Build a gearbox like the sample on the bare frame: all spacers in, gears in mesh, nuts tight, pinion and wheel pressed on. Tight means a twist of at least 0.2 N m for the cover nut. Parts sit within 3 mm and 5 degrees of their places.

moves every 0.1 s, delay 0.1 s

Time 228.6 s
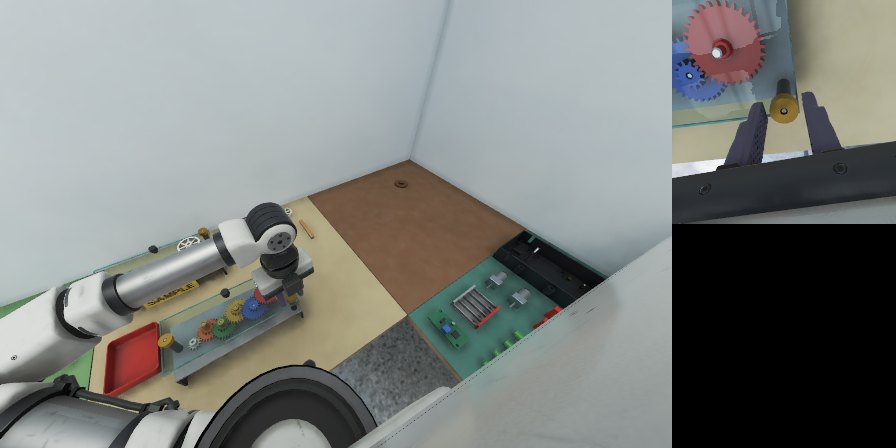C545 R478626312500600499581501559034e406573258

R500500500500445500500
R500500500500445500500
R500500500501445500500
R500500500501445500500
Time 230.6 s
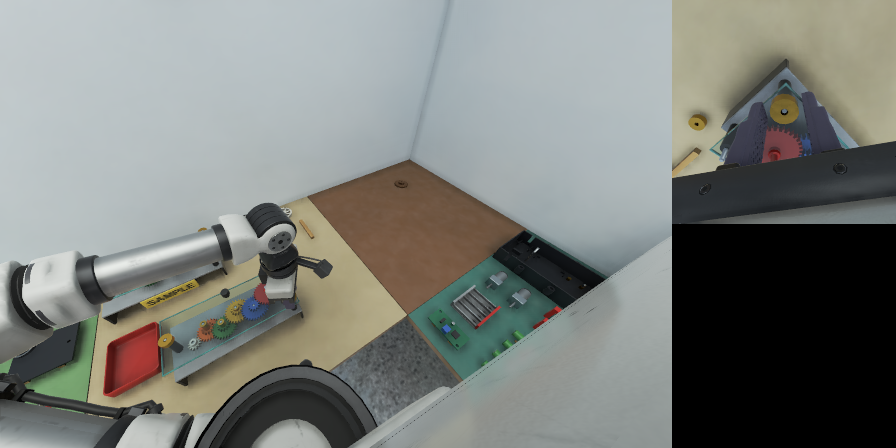C545 R478626312501600499503499400034e410551254

hold
hold
R500500500500500500466
hold
hold
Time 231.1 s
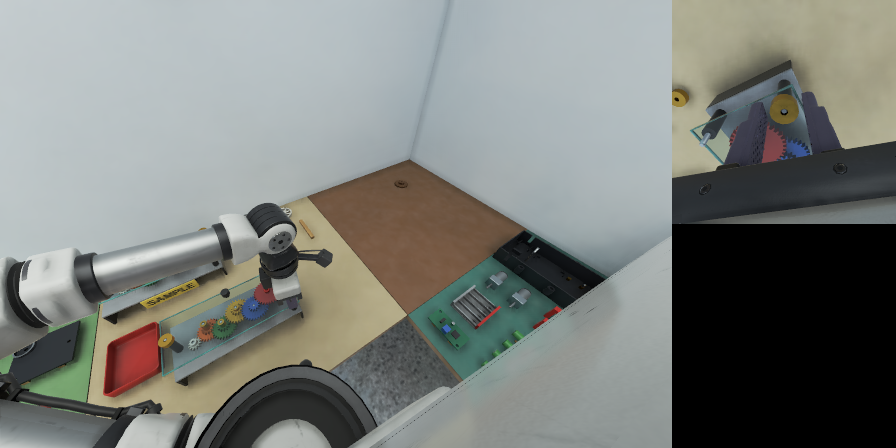C545 R478626312500600499532499405034e411549254

hold
hold
hold
hold
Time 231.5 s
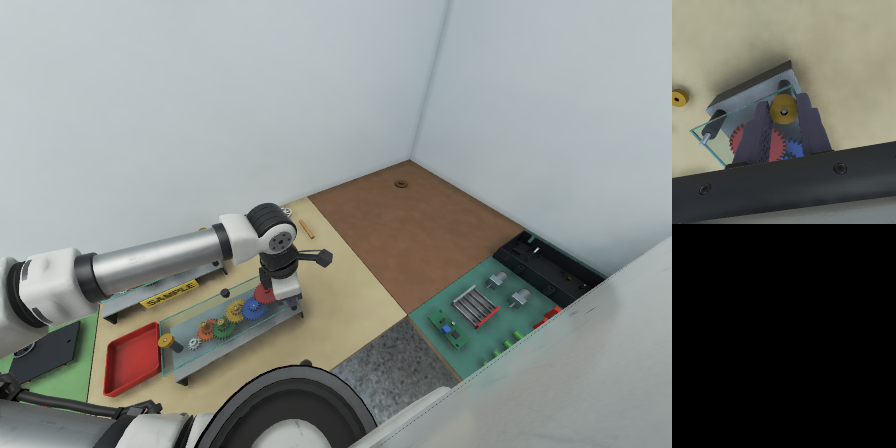C545 R478626312500600499532499405024e411549254

hold
R500500500500523500500
R500500500500546500500
R499500500500555500500
R499500500500555500500e495521503
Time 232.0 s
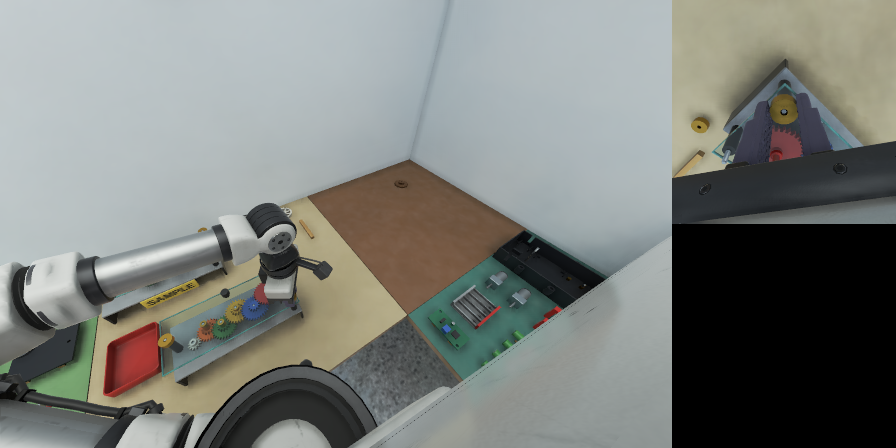C545 R478626312501600499489499401024e410552254

R500500500500555500500
R500500500500555500500
R500500500500555500500
R499500500500555500500e497519503
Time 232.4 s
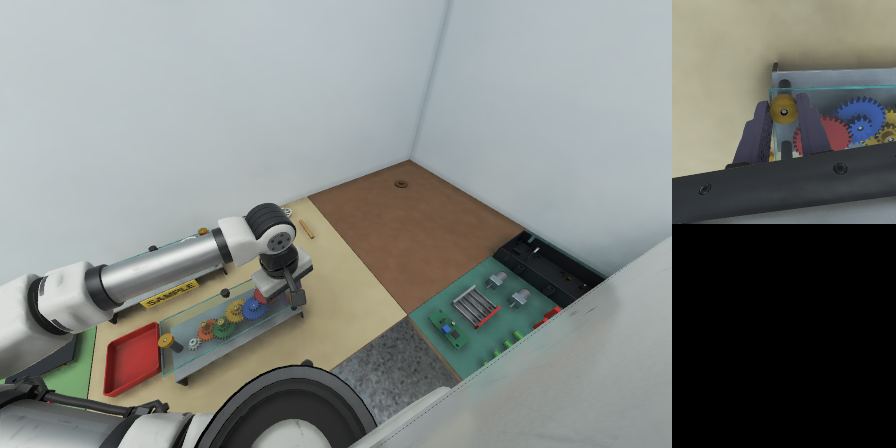C545 R478626312501600499420500440024e408560255

R500500500500555500500
R500500500500555500500
R500500500500555500500
R500500500500555500500
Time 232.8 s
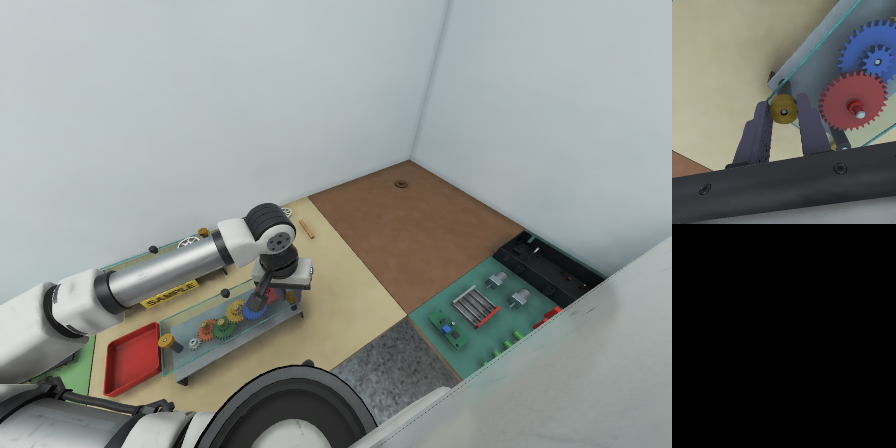C545 R478626312501600499402501518024e407567256

R500500500500555500500e499517504
R500500500500555500500
R500500500500555500500
R500500500500555500500
